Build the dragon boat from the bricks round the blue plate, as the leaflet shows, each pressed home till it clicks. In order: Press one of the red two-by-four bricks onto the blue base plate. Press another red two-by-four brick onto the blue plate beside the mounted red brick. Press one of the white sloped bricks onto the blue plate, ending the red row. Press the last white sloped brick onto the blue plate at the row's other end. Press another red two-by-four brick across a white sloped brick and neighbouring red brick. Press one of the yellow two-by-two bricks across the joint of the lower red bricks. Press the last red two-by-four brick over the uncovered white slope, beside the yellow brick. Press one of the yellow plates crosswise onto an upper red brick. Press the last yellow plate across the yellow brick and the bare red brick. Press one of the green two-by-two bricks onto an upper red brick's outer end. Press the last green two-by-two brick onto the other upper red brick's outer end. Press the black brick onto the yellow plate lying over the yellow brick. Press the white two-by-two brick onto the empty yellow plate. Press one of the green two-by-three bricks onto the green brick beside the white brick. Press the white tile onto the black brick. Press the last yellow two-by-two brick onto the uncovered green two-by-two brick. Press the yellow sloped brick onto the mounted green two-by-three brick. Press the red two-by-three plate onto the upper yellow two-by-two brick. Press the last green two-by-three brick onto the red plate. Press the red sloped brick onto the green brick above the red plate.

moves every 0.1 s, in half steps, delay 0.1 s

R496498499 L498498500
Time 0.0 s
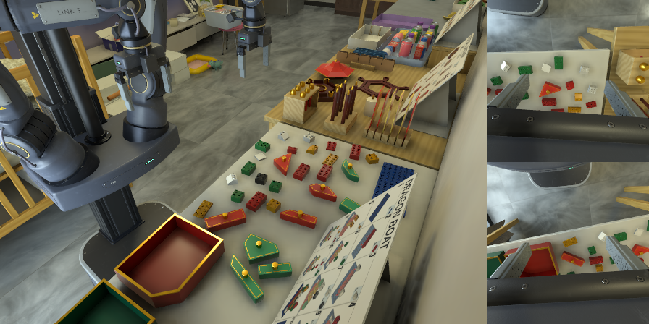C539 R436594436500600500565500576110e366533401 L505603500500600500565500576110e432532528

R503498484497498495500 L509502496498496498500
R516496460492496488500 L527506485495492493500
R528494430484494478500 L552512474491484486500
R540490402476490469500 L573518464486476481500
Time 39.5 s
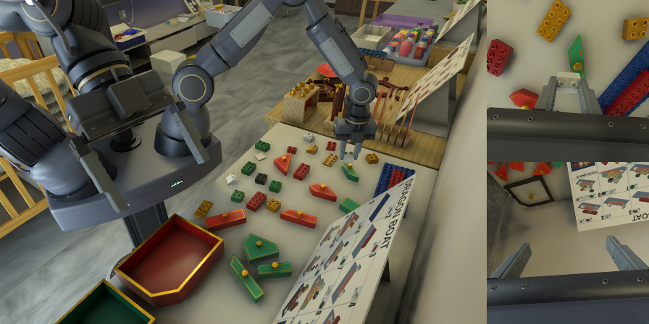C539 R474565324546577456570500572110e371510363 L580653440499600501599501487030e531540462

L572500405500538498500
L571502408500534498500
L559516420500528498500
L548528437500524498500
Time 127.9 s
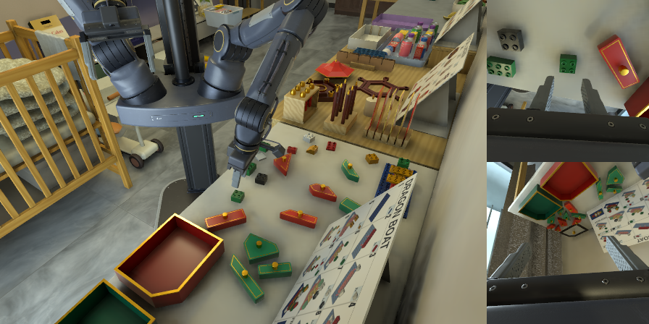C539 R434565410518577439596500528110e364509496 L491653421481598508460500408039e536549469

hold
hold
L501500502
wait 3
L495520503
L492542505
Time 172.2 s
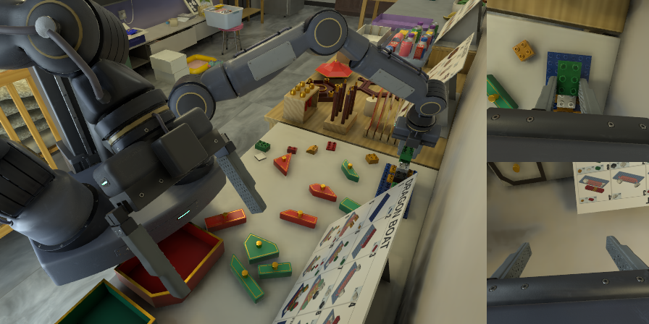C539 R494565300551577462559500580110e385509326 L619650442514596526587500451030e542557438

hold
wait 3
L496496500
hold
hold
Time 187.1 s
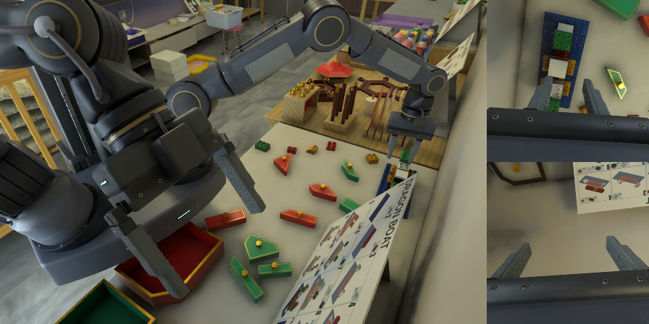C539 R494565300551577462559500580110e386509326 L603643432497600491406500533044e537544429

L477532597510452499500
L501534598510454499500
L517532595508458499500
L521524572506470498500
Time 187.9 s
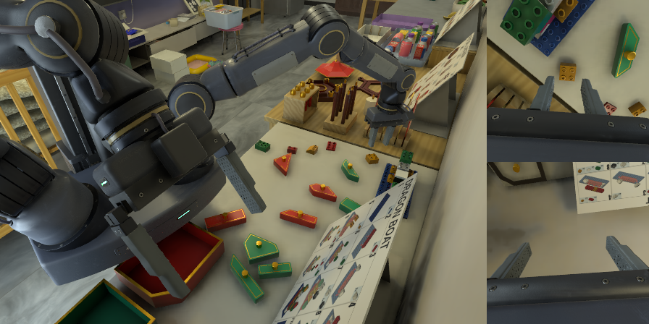C539 R494565300551577462559500580110e386509326 L604653462499600500401499487039e542555436

hold
L496514506500500498497
L495530510
L493540510500500500500
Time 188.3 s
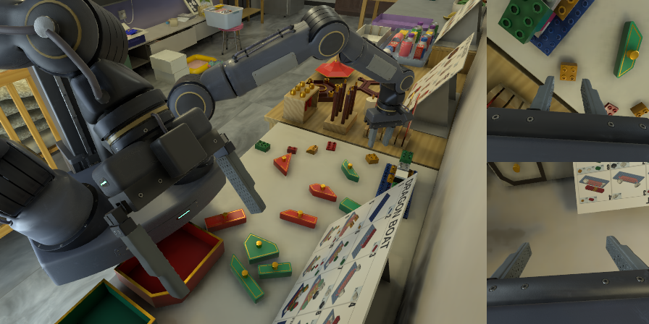C539 R494565300551577462559500580110e386509326 L604657463500600500401500487036e542556437

L496540506
L498540502
L498542502
L498536502
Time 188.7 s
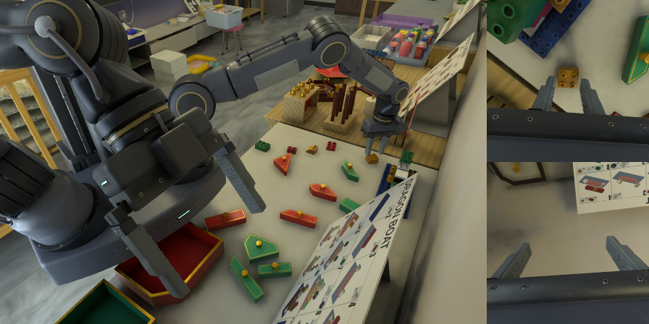C539 R494565300551577462559500580110e386509326 L604666464500600500401500487036e545563438

L498528500
L498514498
hold
hold
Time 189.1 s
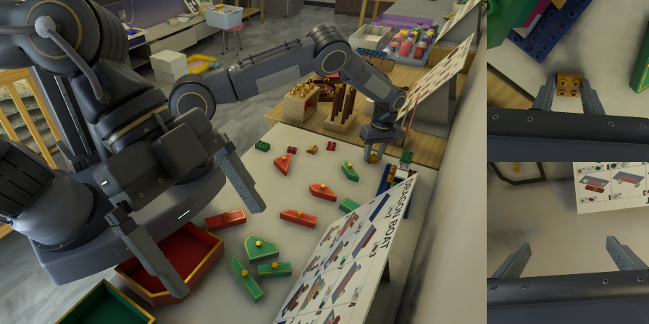C539 R494565300551577462559500580110e386509326 L604670464500600500401500487036e545565438

L498496500500500500464
hold
hold
hold
hold
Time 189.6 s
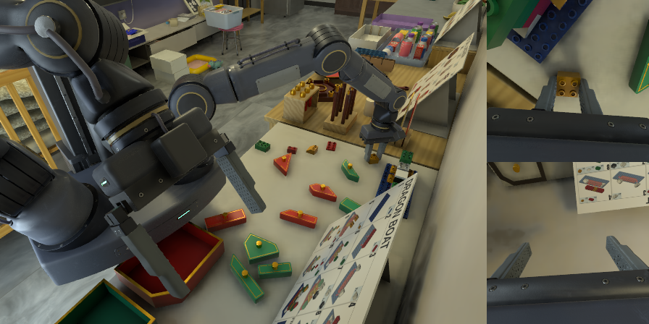C539 R494565300551577462559500580110e386509326 L604670464500600500401500487030e545565438

hold
L498474500
L498448500500502500500
L494426494500510500500
L487418483500518500500
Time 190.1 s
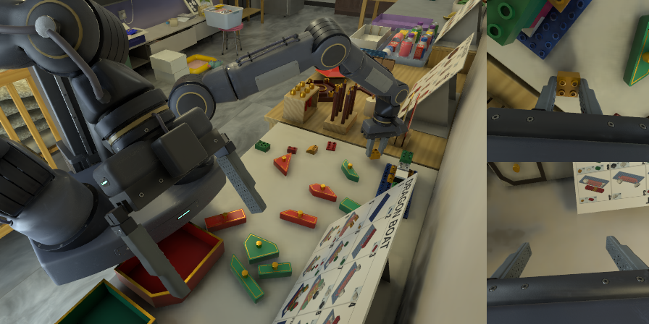C539 R494565300551577462559500580110e386509326 L604661463500600500401500490030e543559437

L475428456500526500500e471428484
L463446427500530500500e466426473
L459462403500536500500
L464472385500540500500
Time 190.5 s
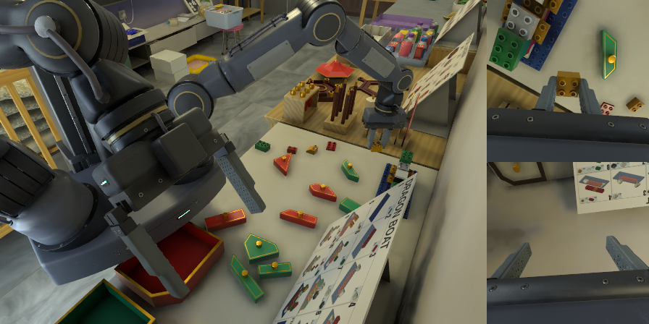C539 R494565300551577462560500580110e386509326 L597649448500600500401500513030e536543432

L488476383500540500500
L514478383500540502500
L532484394500536502500
L537492408500528500500
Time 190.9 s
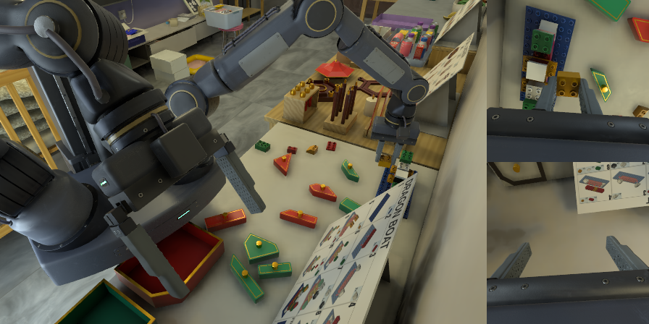C539 R494565300551577462559500580110e386509326 L599644424499600500409499541030e535540422

L529504436500518498500
L517516465500510498500
L507514486
L500504496498502500500
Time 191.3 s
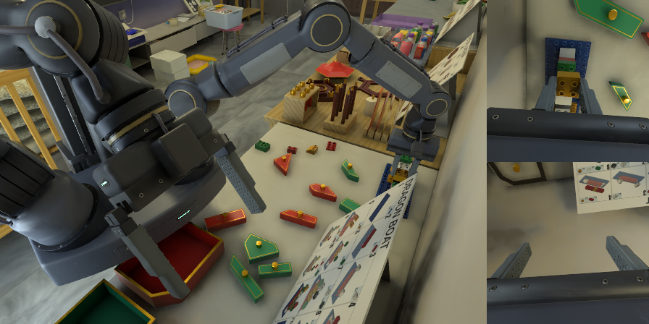C539 R494565300551577462559500580110e386509326 L603647414500600501413500549030e538545417

hold
hold
L498506500
L498516500
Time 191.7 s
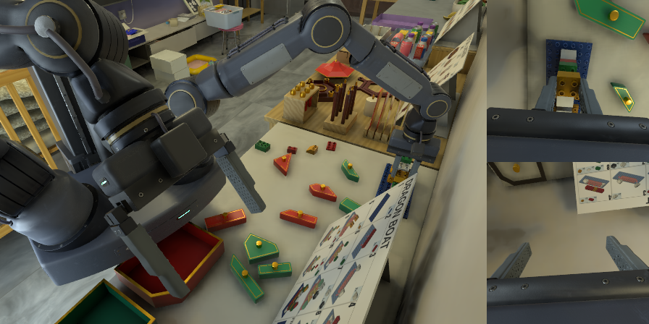C539 R494565300551577462559500580110e386509326 L603648414500600500413500550030e538545417

L498522500
L498520500
L498514502
L498506502
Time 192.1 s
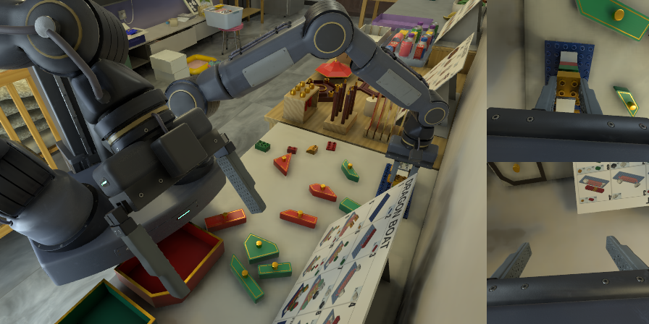C539 R494565300551577462559500580110e386509326 L603652414500600500413500549030e539548417

L498504500
hold
L498502500
L498504502
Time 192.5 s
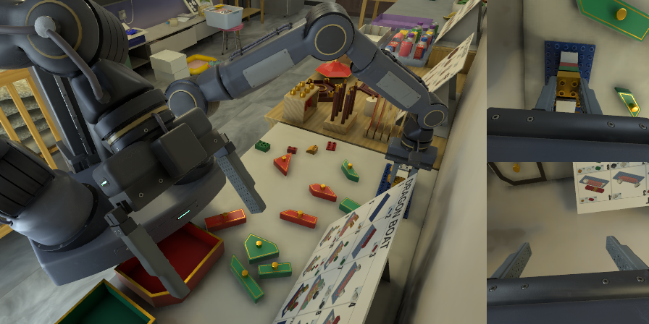C539 R494565300551577462559500580110e386509326 L604653414500600500413500549030e540548417

L496508502
L496514502
L496518502
L496522502
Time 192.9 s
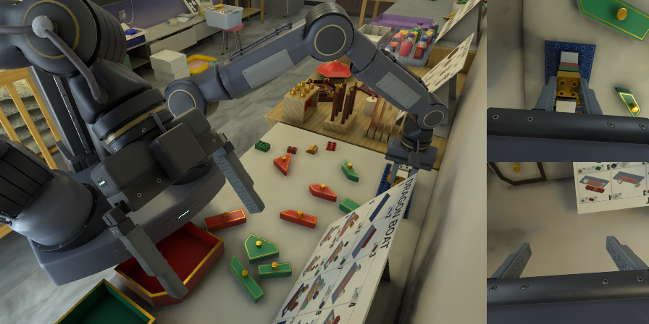C539 R493565300551577462559500580110e386509326 L604653414500600500413500550030e540549417

hold
hold
hold
hold
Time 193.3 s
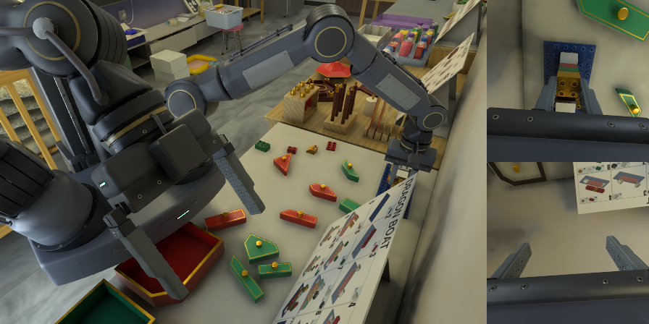C539 R493565299551577462559500580110e386509325 L603654414500600500413500549030e540549417

hold
L498506502
L498498502500500500514
hold
L498496502
hold
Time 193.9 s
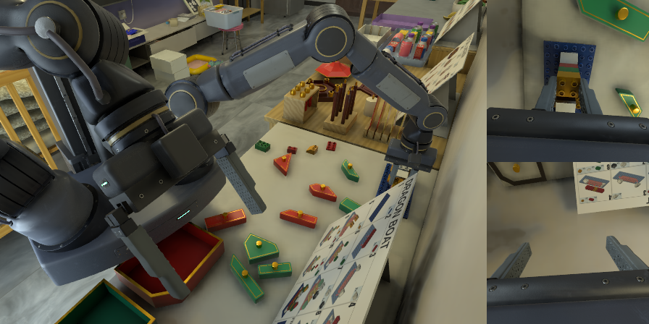C539 R494565300551577462559500580110e386509326 L604654414500600500413500549030e540549417

L496496500
hold
hold
hold
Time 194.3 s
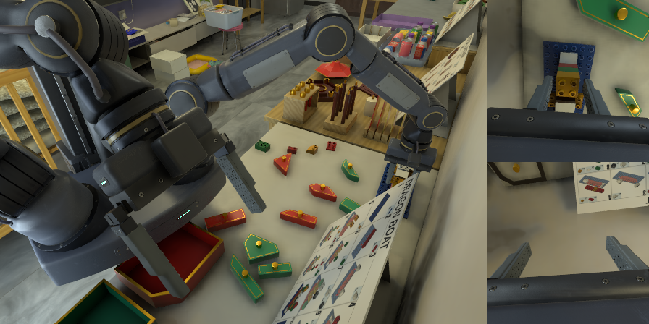C539 R494565300551577462559500580110e386509326 L603654414500600500413500549044e540549417

L498474500
L496448504500502500500
L487434513500516500500
L474440528500530500495
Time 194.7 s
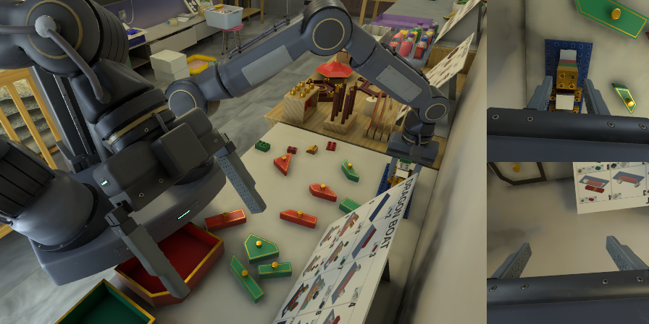C539 R494565300551577462559500580110e386509326 L602645416500600500416500554044e537543418

L456468553500542500500
L440496578500554500500
L431512589500562500500
L429516591500566500500
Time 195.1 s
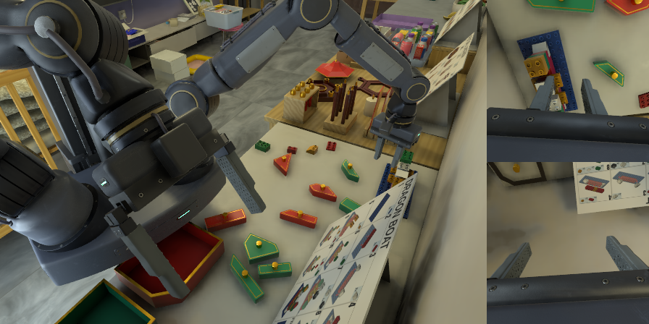C539 R494565300551577462559500580110e386509326 L591643431500600500441500581039e530534429

L429516591500570500500
L430516587500570500500
L430516587500570500500
L432516587500568500500
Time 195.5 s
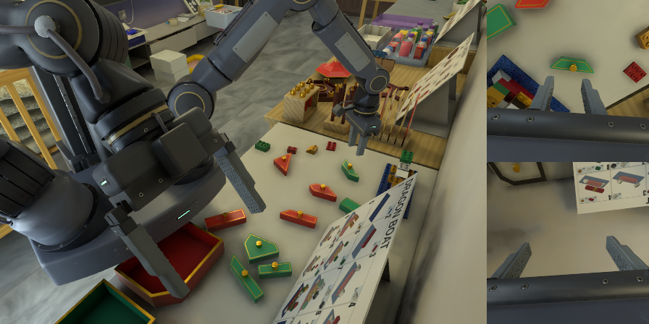C539 R494565300551577462559500580110e386509326 L577647450500600500490500600039e524530442

L429518591502568500500
L427518593502568500500
L429516589500564500500
L436514584500554500500
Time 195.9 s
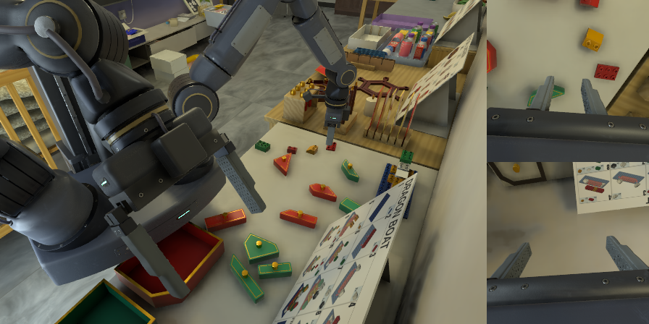C539 R494565300551577462559500580110e386509325 L562651470501600500539500592039e518529454

L447512566500538500500
L463508543500522500500
L480502521500510500500
hold
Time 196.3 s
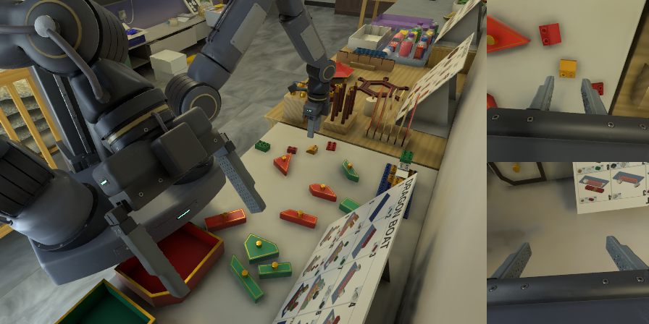C539 R494565300551577462559500580110e386509325 L554653481500600499556500583039e514530460

L498498500
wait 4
L498500498
hold
hold
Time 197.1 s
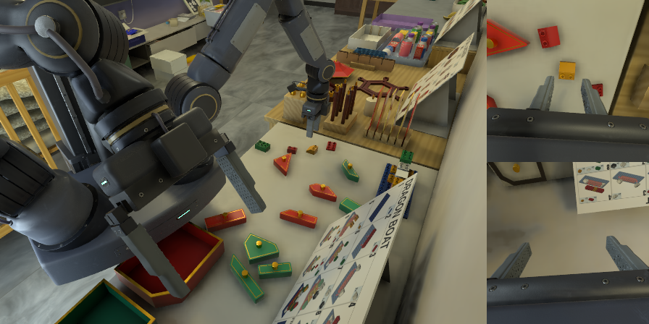C539 R494565300551577462559500580110e386509325 L554653480500600500556500583039e514530460

hold
L500518496
L505542492
L506558494
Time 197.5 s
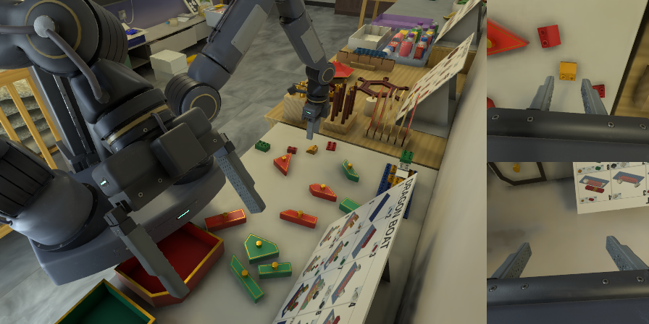C539 R494565300551577462559500580110e386509325 L555658480500600500556500583039e517533461

L504562496502500500500
L500550498
L498536500
L498516502
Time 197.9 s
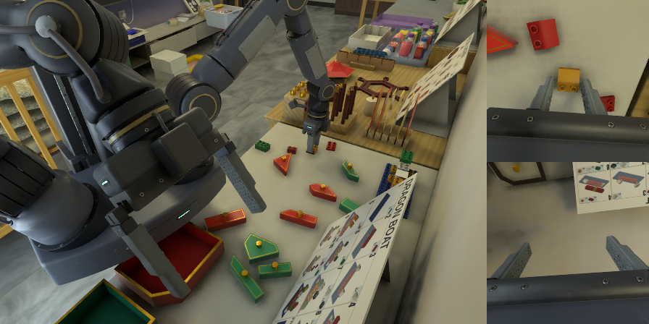C539 R494565300551577462559500580110e386509325 L555669479500600500556500583039e523541463

hold
L498498500
L496498500500500500461
hold
L498498500
hold
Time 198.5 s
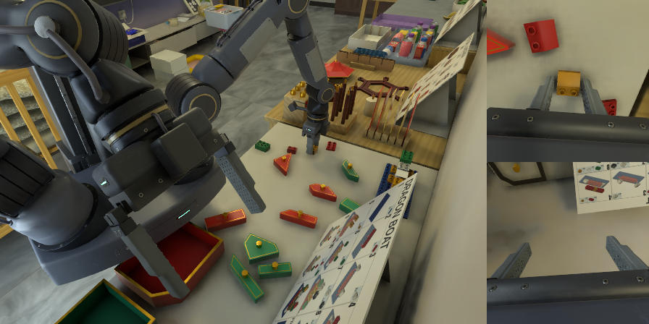C539 R494565300551577462559500580110e386509325 L555670479500600500556500583037e523541464

hold
hold
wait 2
L498474500
L498448498500498500500
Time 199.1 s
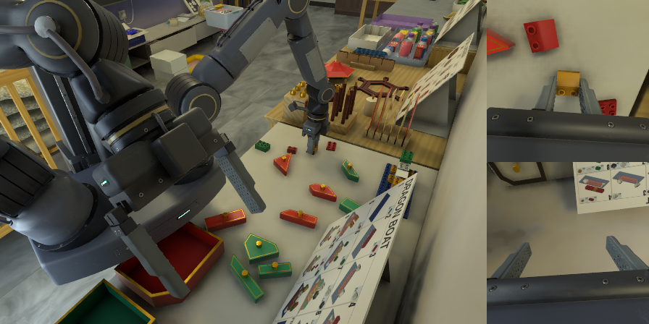C539 R494565300551577462559500580110e386509325 L555670479500600500556500583030e523540463

L504426494500482500500
L515420489500464500500e472454472
L544430475500452500500
L571448461500444500500
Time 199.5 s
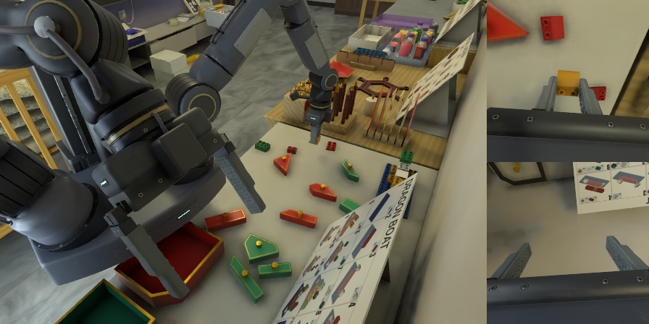C539 R493565300551577462560500580110e386509325 L558654477500600501540499592030e518531457

L586468450500438500500
L592480446500432500500
L590484448500432500500
L590484448500432498500
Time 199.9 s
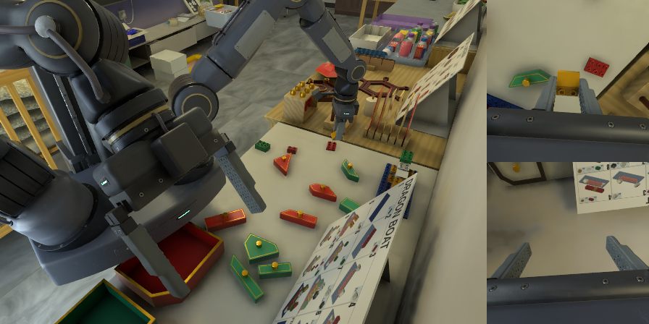C539 R494565300551577462559500580110e386509325 L577648466499600500493499600030e526535447

L588486450500434498500
L590484446500432498500
L592484444500432498500
L594484447500434498500
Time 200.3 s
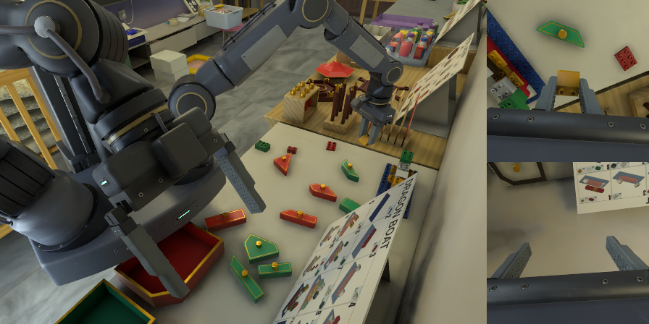C539 R494565300551577462559500580110e386509326 L597645455499600501446499584030e536544438

L592490450500440498500
L586494454500446498500
L559506466498464498500
L531516480498480498500
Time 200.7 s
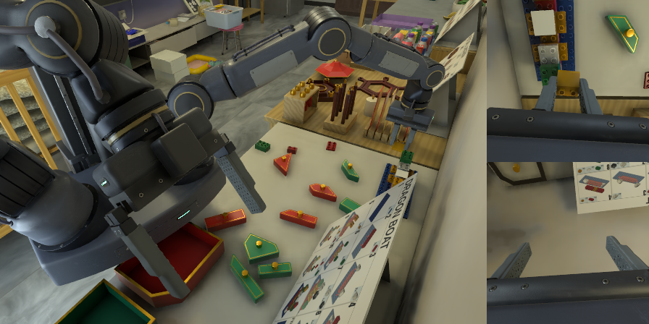C539 R494565300551577462559500580110e385509326 L616644444499600500416499554030e544560431

L513512493
hold
L498498502
hold
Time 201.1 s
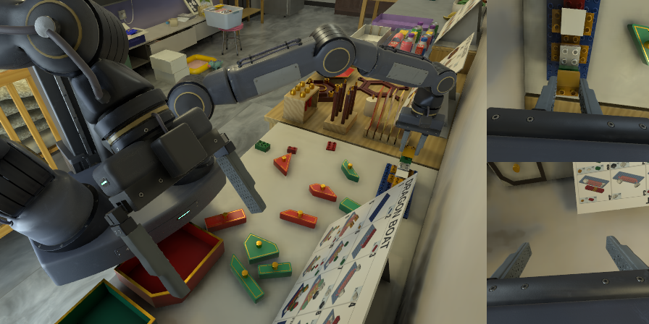C539 R494565300551577462559500580110e385509326 L619646442500600500413500549030e546563431

hold
hold
L498500500
L498502500
L498504502
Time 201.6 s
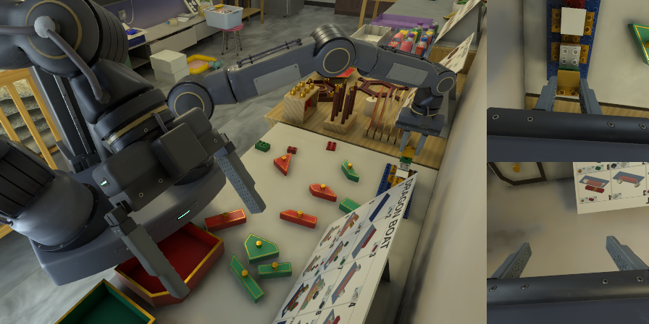C539 R494565300551577462559500580110e385509326 L619647442500600500413500550030e546564431

L498504502
L498504500
L498502500
L498502500
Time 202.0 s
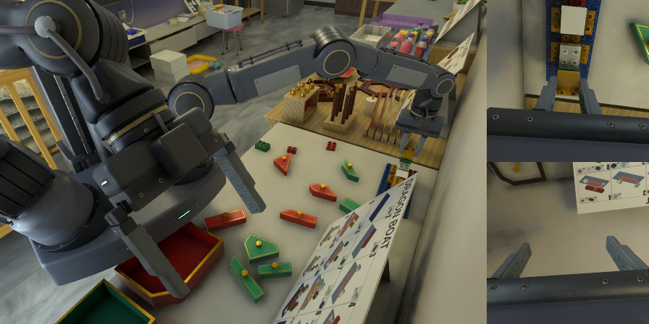C539 R494565300551577462559500580110e385509326 L620648443500600500413500550030e546564431

L496504500
L496510500
L496514500
L496520500
